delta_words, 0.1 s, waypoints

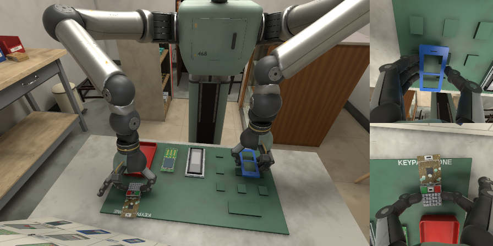R -156 525 336, -1 97 -25, -100 0 5, 34, tips 0 -27 129, 23 94 136, 0 25 131, -23 96 135. L 215 499 422, 3 100 -1, -99 3 12, 49, tips 0 36 145, 23 -31 147, 0 -31 147, -23 -31 147. Base. Camera 543, 0 62 79, 100 0 0

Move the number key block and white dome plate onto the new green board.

R up 11 ccw 1 close 3t500502500i500499501m500498499r500502498 L right 0 ccw 1 close 16t500493499i500505499m500505499r500505499 B500500500
